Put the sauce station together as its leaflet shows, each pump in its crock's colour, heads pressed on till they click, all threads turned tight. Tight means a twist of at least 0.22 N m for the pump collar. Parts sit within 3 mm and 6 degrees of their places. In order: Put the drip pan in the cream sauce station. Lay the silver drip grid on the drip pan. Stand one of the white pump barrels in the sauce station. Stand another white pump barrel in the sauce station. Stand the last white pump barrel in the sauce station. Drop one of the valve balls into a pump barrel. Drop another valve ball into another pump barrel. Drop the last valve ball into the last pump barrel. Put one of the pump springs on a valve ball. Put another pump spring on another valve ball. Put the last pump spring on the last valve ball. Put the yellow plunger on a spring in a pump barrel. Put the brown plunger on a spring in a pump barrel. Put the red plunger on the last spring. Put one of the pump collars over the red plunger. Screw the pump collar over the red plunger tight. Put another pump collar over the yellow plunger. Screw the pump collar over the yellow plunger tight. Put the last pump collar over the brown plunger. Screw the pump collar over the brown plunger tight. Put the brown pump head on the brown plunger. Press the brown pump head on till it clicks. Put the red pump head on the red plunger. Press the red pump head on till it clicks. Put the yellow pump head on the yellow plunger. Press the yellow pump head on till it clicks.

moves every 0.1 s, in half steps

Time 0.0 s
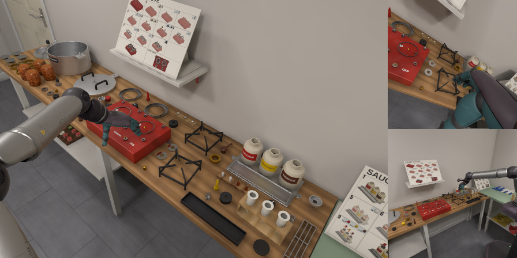C540 R443658424500600500578500563096t515488623i521606624m504606625r487607622l472604602e413590317

R500498496
hold
Ri501500500r500489501l500498501
Ri502500500m501500500r500458494l502476507
R500498498m502500500r502436467l506446496
Rm502500500r503447447l507438468
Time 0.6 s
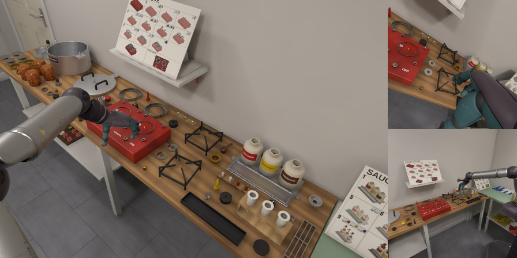C540 R443658424500600500578500563096t515488623i523605624m505606625r488565615l474579609e413590317

Ri501500500r502475452l504460454
hold
Rl501500485
Rt500501500i500499500m500499500r500500498l501500494
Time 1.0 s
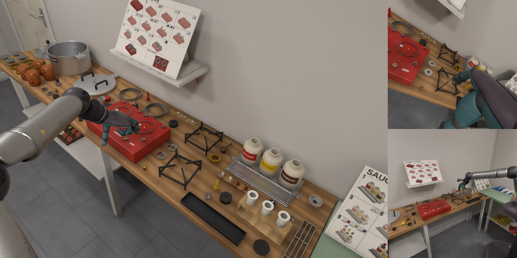C540 R443658424500600500578500563096t515488623i524605624m506606625r490540567l478539564e413591317

R512504493t500512501i500485501m500488500l501500496
R533512486500498500500
R560530476500496500500t500514501i500487500m500488500
R584548465500494500500t500505500i500496500m500495500
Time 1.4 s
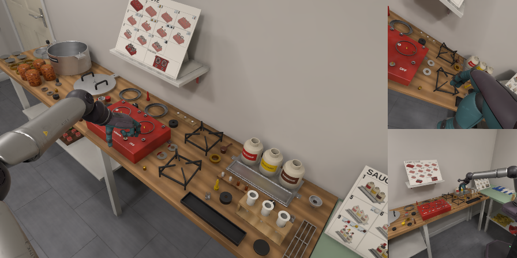C540 R445659423500600500578500563080t515499624i524592625m506596625r490540567l479539560e415589317

R601566461500492500500t500505500i500498500m500495500
R609574457502492500500t500506500i500497500m500498500r500500499
R611580457502492500500t501518500i500491500m500492499r500500497l500500498
R611582457502492500500t500501500i500501500m500498500r500501500l501500500
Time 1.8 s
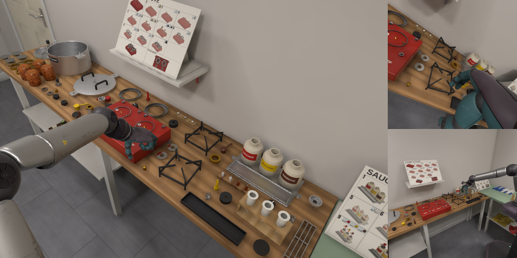C540 R461669418500600500575500566068t515506624i523587625m506591625r490540566l479539560e420587317

R611584457500492500500t500496500i500503500l500500501
R611584457500492500500r500500501l500500501
R611584455500494500500
R609584455500494500500
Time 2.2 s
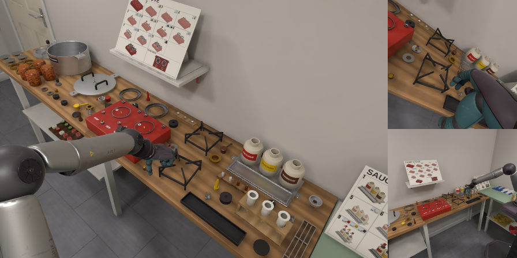C540 R480685411500600500572500570069t515505625i524589625m506588625r490540566l478539560e430587322

R609586457500492500500
R607586457502492500500
R609586457502492500500
R607588457502492500500
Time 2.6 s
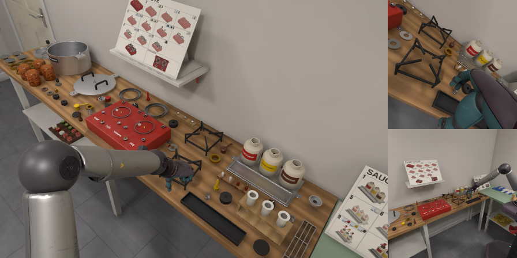C540 R495697406500600500569501572069t515505625i524589625m506588625r490540566l478539560e444589327

R605586459500492500500
R603586461500492500500
R591578464
R574566471502496500500
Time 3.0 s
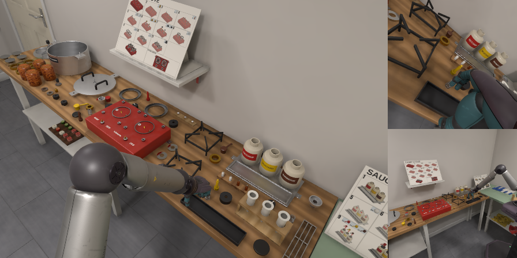C540 R512711400500600499566501575069t515505625i524589625m506588625r490540566l478539560e463594331

R549546479
hold
R511512493
hold
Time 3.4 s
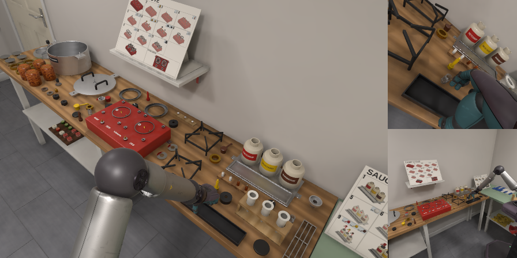C540 R520718397499600500565500576069t515505625i524589625m506588625r490540566l478539560e471597331

hold
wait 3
R498496496
hold
hold
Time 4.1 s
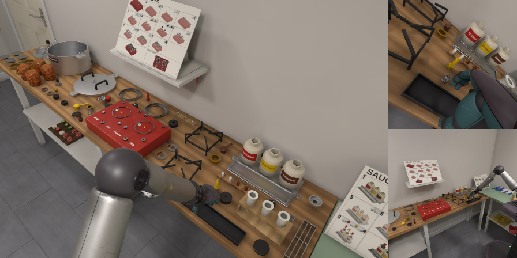C540 R520718397500600500565500576069t515505625i524589625m506588625r490540566l478539560e471597331

R500496496
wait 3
R500510498500498500500
R500520498
R500532498
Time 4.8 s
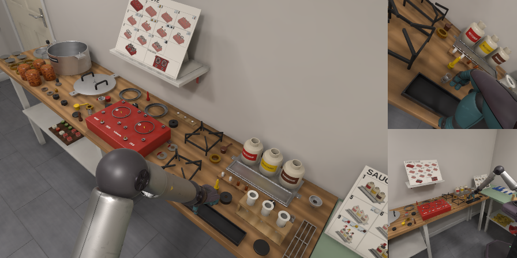C540 R520719397500600500564500576069t515505625i524589625m506588625r490540566l478539560e471598332

R498536498
R498534498
R498524498t500505500i500495500m500495500
R500514498
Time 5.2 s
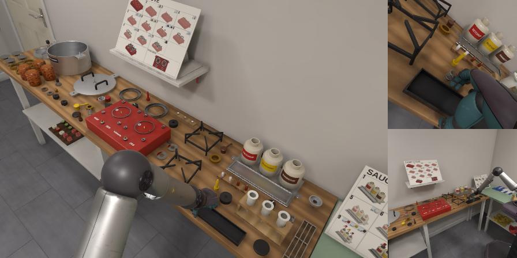C540 R520725397500600500564500577068t515505625i524588625m506588625r490540566l478539560e472601334

Rt500505500i500495500m500495500
Rt500504500i500495500m500495500
Rt500504500i500495500m500495500
Rt500499500i500495500m501500500
Rt500508500i500497500m500497499
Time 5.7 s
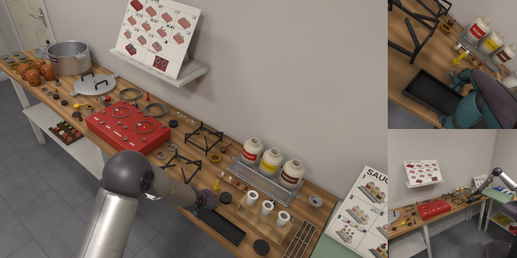C540 R520726397500600500564500577058t515509625i524582625m506582626r490540566l478539560e473602335

Rt501526496i499490499m500489497r500501498l501501498
Rt503541490i499483497m499481495r500500497
Rt504543488i498479497m499480495l501500497
Rt504543487i498477496m499477494r500500497l501500498
R500494498r500500497l500500498
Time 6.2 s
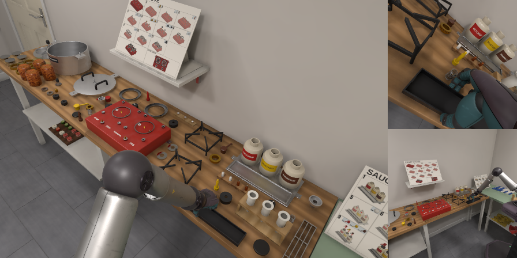C540 R520726397500600500564500577054t515513624i523581625m506581625r490540563l479539557e473602335

R500472498i498476495l500500498
R500444498r500500497l500500498
R500408498
R498386496t503543487r500501497l500501498
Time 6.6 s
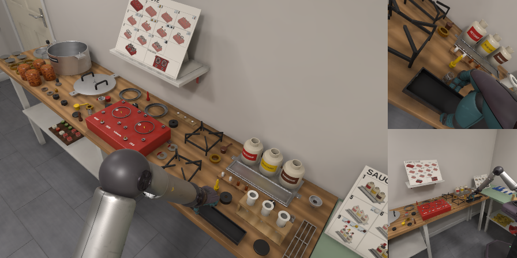C540 R520721397500600500564500577054t516512625i523581625m505581625r490540560l479540555e472598332

R497384492
R491392487
R481392477r500501498l500501498
R470384464
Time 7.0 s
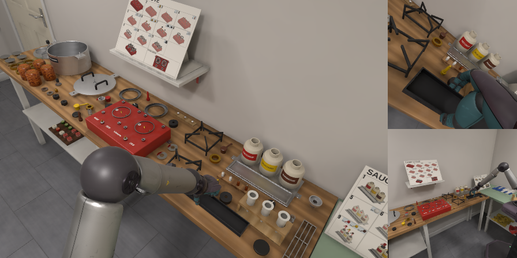C540 R519702396500600500564500577054t516512625i523581625m505581625r490541558l478541553e468587322

R461374451
R456368445r499501499
R452368443
R452370443
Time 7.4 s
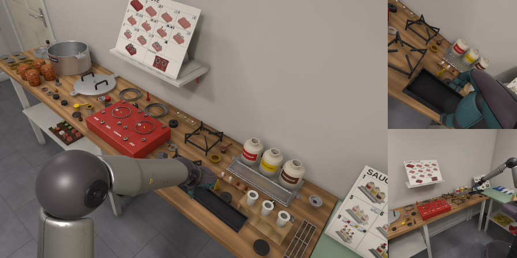C540 R513682389500600500564500577054t516512625i523581625m505581625r490542556l478542551e459575307

R452372441
R454378441
R459396447
R465422456
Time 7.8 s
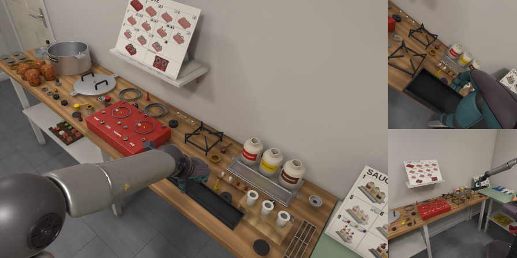C540 R506663380500600501564500577054t516512625i523581625m505581625r489542556l478542551e452568289

R478452470t502543487r500501500
R487476483
hold
hold
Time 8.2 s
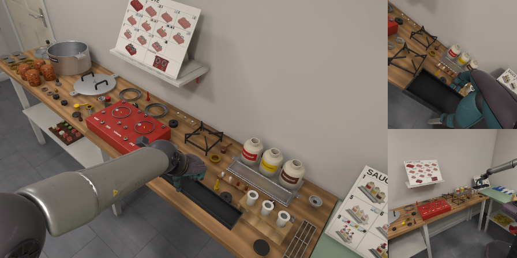C540 R503657376500600500564500577054t515512625i523581625m505581625r490543556l478542551e451567283

hold
hold
B506502502
B517505506
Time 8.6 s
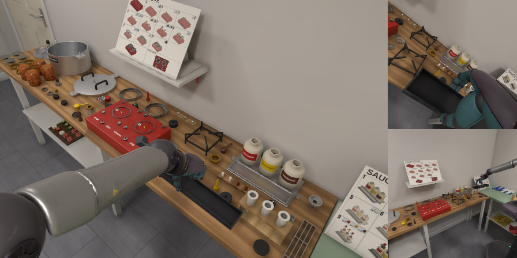C540 R503657377500600500564500577054t515512625i523581625m505581625r490543556l478542551e451567283

B529509512
B540512516
B550515519
B557517522
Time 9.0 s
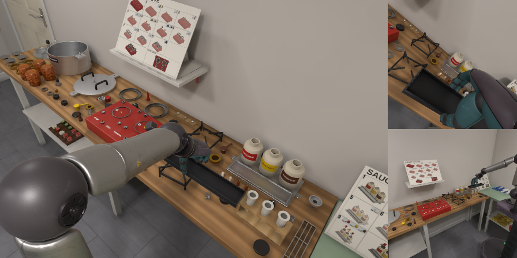C540 R506657393500600500561500579054t515512625i523581625m505581625r490543556l478542551e459567297

B562519524
B564520525
B564520525
B561519525
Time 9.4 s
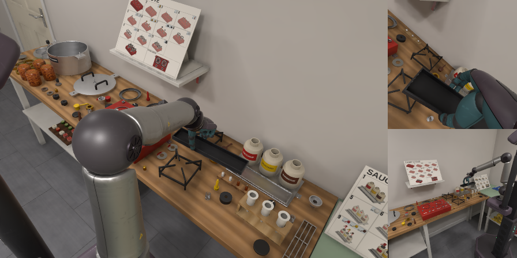C540 R513657425499600500554500584054t515512625i523581625m505581625r490543556l478542551e471567322

R498496496500500498500 B556518523
B550516520
B541512516
B531509512
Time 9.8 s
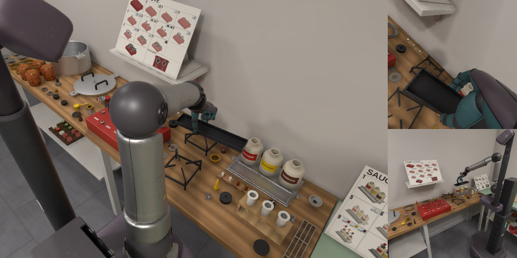C540 R515657446500600500549500587054t515512625i523581625m505581625r490543556l478542551e480567342

B519505507
hold
hold
B500500500
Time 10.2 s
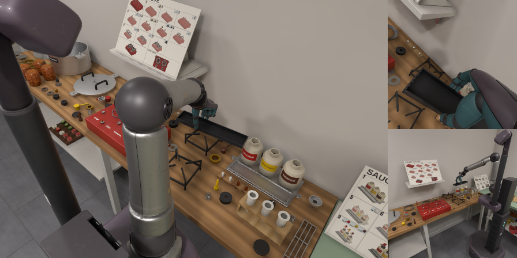C540 R515657448500600500549500587054t515512625i523581625m505581625r490543556l478542551e481566346

R500504500
R502516504e500516506
R502530500e500530500
R500544494e500546500
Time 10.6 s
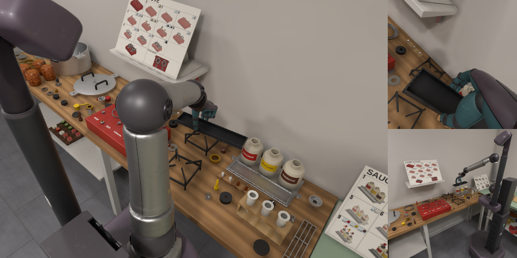C540 R515660449500600500549500587054t515512625i523581625m505581625r490543556l478542551e481568348

R500558494e500554502
R500564496t502543487m501478494e500558504
R500564498e500560504
R500560498e500560502
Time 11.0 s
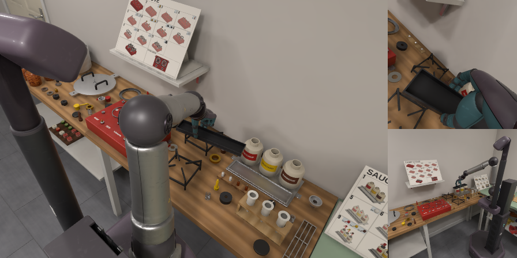C540 R515670449500600500549500587054t513513624i523581625m507581625r490543556l478542551e481577348

R500556496e500558500
R500554496e500556500
R500552496e500556500
R500552496e500556500
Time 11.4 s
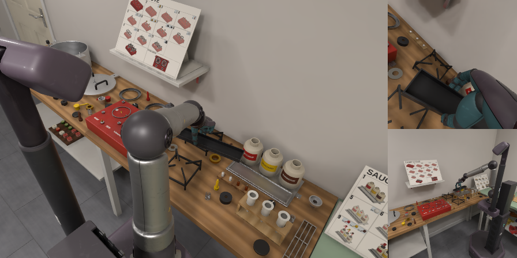C540 R515678449500600500549500587054t513513624i524581625m507581625r490543556l478542551e481586348

R500552498e500556500
R502552498e500556500
R502550498t505543487i498477496e500556498
R502542496e500556494
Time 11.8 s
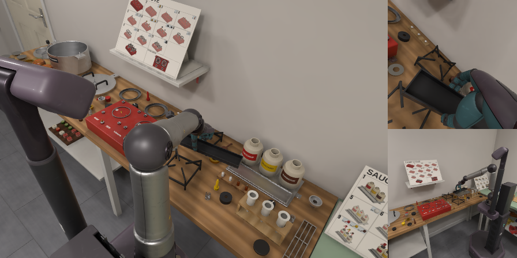C540 R515688449500600500549500587054t513513624i524581625m507581625r490543556l478542551e481595348

R500528496e500542494
hold
hold
Rt506543486m498477493
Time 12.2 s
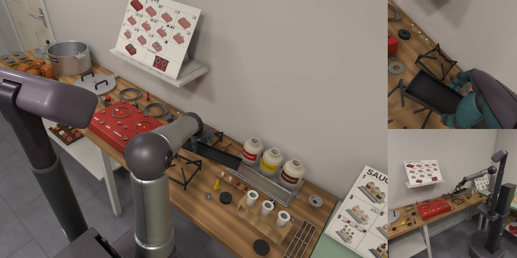C540 R515690449500600500549500587054t513513624i524581625m507581625r490543556l478542551e482600347

hold
hold
R520496495500502500500
R543494493500504500500
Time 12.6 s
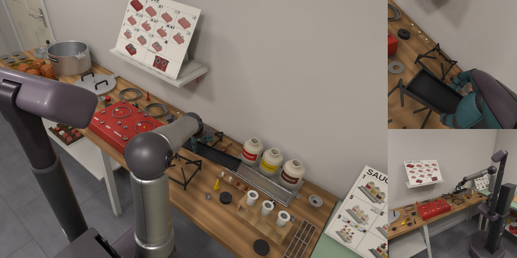C540 R516690449500600500549500587054t515513624i523581625m506581625r490543556l478542551e482600347

R579500489500508500500
R605510485500510500500
R623522484500510500500
R631526485500510500500
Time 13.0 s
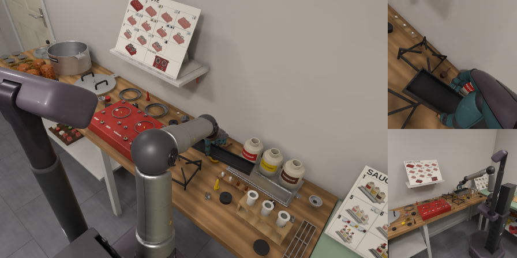C540 R532692448500600500553500585054t515513624i523581625m506581625r490543556l478542551e484601351

R633532485500512500500
R635534483500512500500
R633538483502512498500
R631540483502512498500
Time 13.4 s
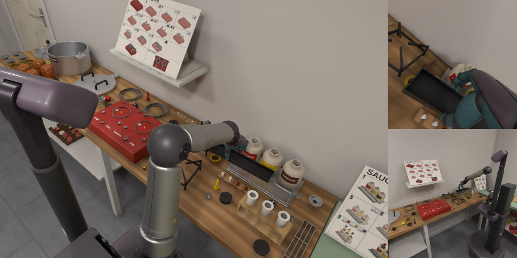C540 R550697446500600499558501582054t515513624i523581625m506581625r490543556l478542551e491603359

R627544482502512498500
R621544482500512500500
R601544485500510500500
R575540489500508500500
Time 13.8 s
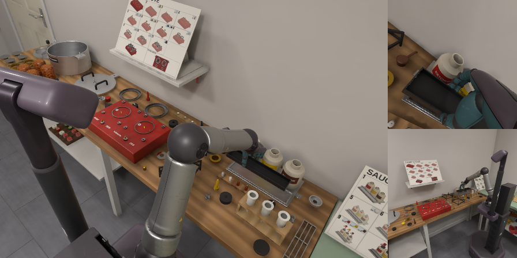C540 R571705444500600500563501578054t515513624i523581625m506581625r490543556l478542551e502607365

R545526493
R522514495
hold
R502500496
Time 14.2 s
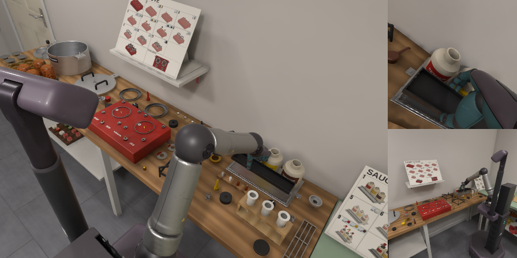C540 R575708443500600500564500577054t515513624i523581625m506581625r490543556l478542551e506609368

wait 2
R498506498
R498518500
R500528500
R500534500
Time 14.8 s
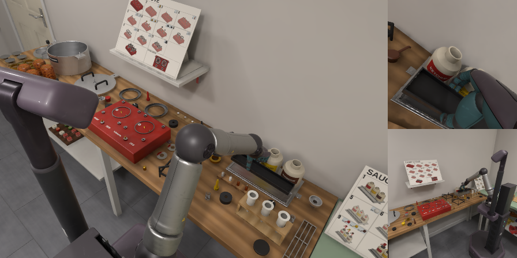C540 R575710444500600500564500577054t515513624i523581625m506581625r490543556l478542551e507610368

R500530498
R498522498
R500512498
hold
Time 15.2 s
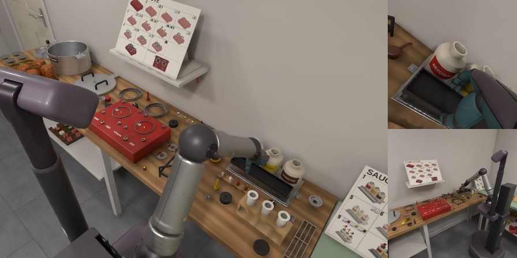C540 R575714444500600500564500577054t515513624i523581625m506581625r490543556l478542551e509611370

hold
hold
hold
R498508494508494495500
R499516490519490489500
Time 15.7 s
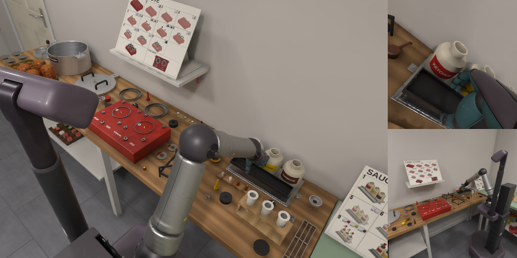C540 R575715444500600500564500577054t515513624i523581625m506581625r490543556l478542551e509611369

R497520488523492485500
R497518488523496483500
R497514492517498487500
R496512494511500493500
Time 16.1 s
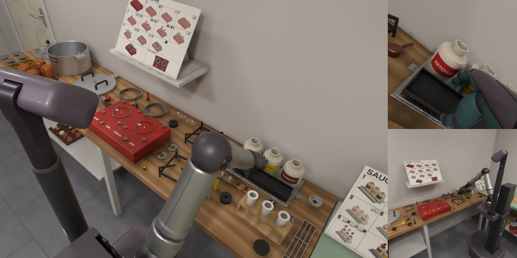C540 R575718443507599511561487578054t515513624i523581625m506581625r490543556l478542551e518611361

R498508496504504498500t503543487
R500504498502508500500
R502502498498512502500
R504502498494512506500
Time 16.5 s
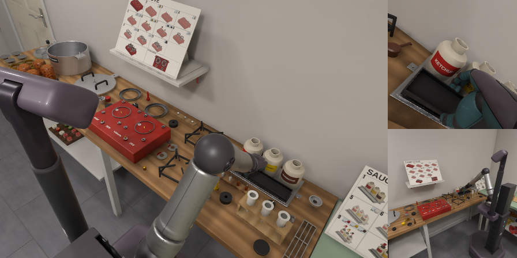C540 R575719443509599514563484576054t515513624i523581625m506581625r490543556l478542551e518611362

R504504500487508509500
R506506502483502513500
R504510504479498513500
R504512504479496511500
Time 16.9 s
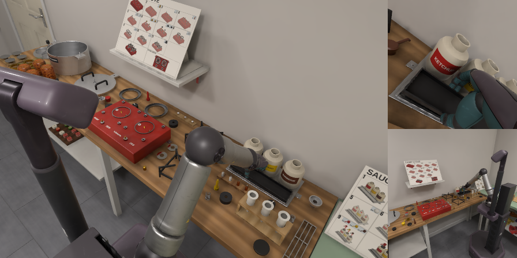C540 R576721443504600507566492575054t514513624i523581625m506581625r490543556l478542551e513612369

R502512502484496505500
R500512502488498499500
hold
R498504498
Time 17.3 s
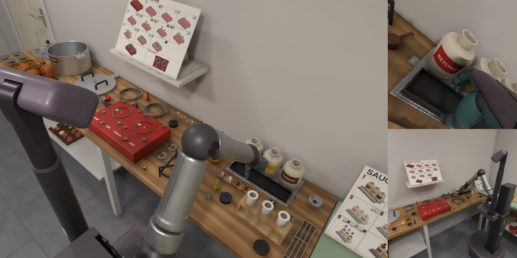C540 R576723443502600498564500577054t515513624i523581625m506581625r490543556l478542551e510614375

hold
R500500498500498500500
hold
hold
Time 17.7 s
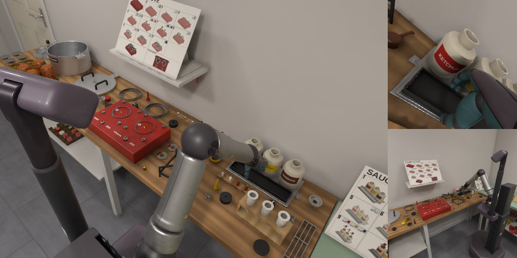C540 R576723443502600498564501577054t515513624i523581625m506581625r490543556l478542551e510615375

hold
Rt502533492i499482497m500483495
Rt500512499i500494500m500494499
Rt500499500i500501500m500501500
Rt500497500i500503500m500503500
Rt500496500i500505500m500505500
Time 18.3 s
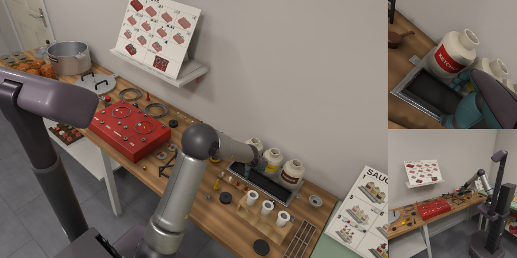C540 R576723443502600498564501577057t515510624i524582626m506582626r490543556l478542551e510615375

Rt500492500i500509500m500509500r500499502l500499501
Rt500495500i500506500m500509500r500498506l501498505
Rt500498500i500500499m500509499r500499504l500499504
Rt500502500i500497500r500499503
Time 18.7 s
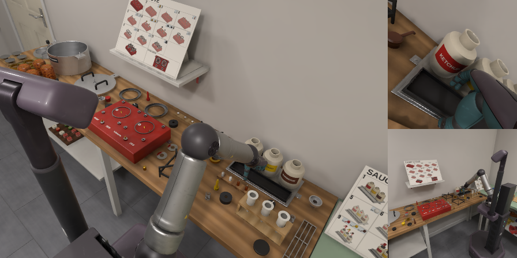C540 R576723443502600498564501577071t515504624i524590626m507589626r490541560l478540554e510615375

R502498498r500500502l500500502
R502494498t500503500i500499500m499498500r500499505l501499504
R502470496500500500500t500510500i500494500m499495500r500499504l501499503
R504438496500494500500t501525498i499487499m499487499r500500501l501500500e477482480
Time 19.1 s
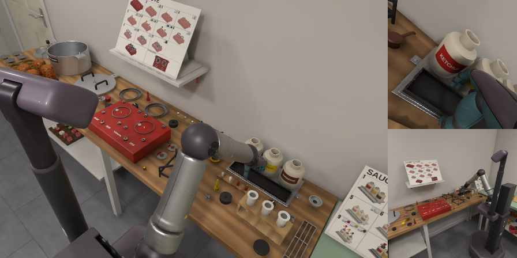C540 R576723443502600497563501577065t515508625i523586625m507589625r490540565l478539558e510614374

R505400488500482500500t502539492i499480498m499480497r500500497l501501497
R503372478502468500500t499492500i500505500m500501500r500500501l500500501
R507360458502458502500l500500502
R512360439502452502500i501514501r500500502l500500502
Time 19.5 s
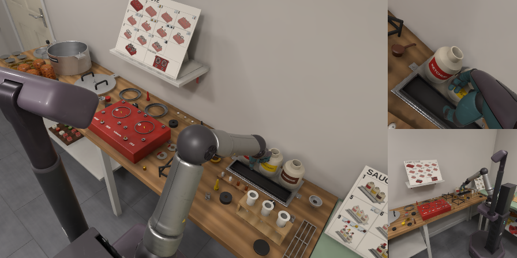C540 R576708442502600498555500583036t516527623i523577625m506579624r490540564l479539558e508609365

R515370417500450502500t500489500r500500501l500500501
R519382401500450502500
R522400383500450502500
R524416371502450502500
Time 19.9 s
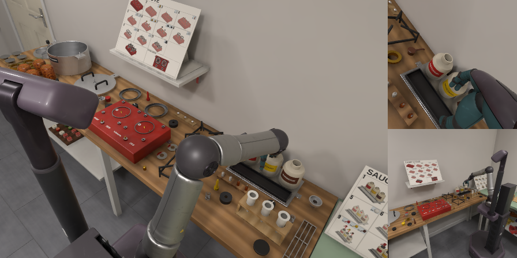C540 R579686427502600498528501596064t515508624i524586625m506586625r490540566l478539559e508604350

R527436359502450502500
R530452354502450502500
R530470350500450502500
R530486348500450502500
